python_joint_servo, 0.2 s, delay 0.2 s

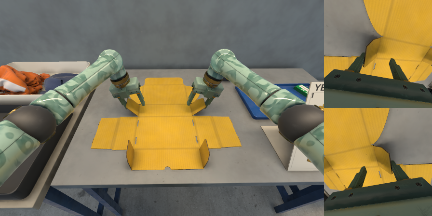R joints 74 19 -58 53 105 -106 60, 618 -159 58, 0 25 -97, 1 -97 -25, 69. L joints 73 14 -57 53 102 -107 65, 614 120 59, 0 -26 -97, 1 -97 26, 68. Torso joints 340. Base. Head 0 46. Camera 147 0 517, 70 0 -72, 0 -100 0
right.servo_j([1.286, 0.325, -1.019, 0.920, 1.828, -1.851, 1.047])
right.gripper.move(0.069)
left.servo_j([1.274, 0.251, -0.989, 0.918, 1.783, -1.862, 1.129])
left.gripper.move(0.068)
torso.move(0.340)
base.move(0.000, 0.000, 0.000)
head.move(-0.002, 0.800)

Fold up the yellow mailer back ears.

right.servo_j([1.296, 0.259, -1.002, 0.916, 1.847, -1.825, 1.085])
right.gripper.move(0.050)
left.servo_j([1.292, 0.169, -0.969, 0.876, 1.791, -1.825, 1.142])
left.gripper.move(0.050)
